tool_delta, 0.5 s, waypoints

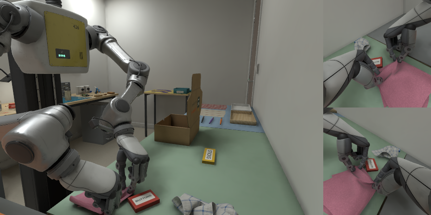R -128 322 400, 1 97 26, 100 0 -6, 0, tips 17 42 133, 18 57 134, 7 48 68, -11 46 60. L -99 325 485, -16 97 -21, -80 0 60, 2, tips 17 -38 134, 17 -64 135, 7 -47 81, -11 -43 72. Base. Camera 344, 0 19 98, 100 0 0

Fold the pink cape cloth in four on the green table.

R500500500t505539478i508463477m500500500r500499501 L499497503500500500498t501495500i501509500m500500500r500500500 B500500500
